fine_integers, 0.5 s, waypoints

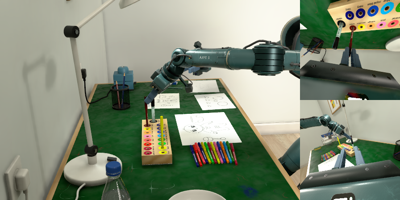R 539 -164 178, 54 84 0, 84 -54 -1, 26. L 692 96 141, 59 -23 -77, 38 92 1, 8. Base. Camera 624 1404 594, 5 -94 -33, -100 -3 -4
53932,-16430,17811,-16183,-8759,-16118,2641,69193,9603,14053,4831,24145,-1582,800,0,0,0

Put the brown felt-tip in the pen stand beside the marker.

53934,-16435,17782,-16200,-8766,-16106,2641,69211,9589,13776,4863,24197,-1556,2300,-2,-5,1
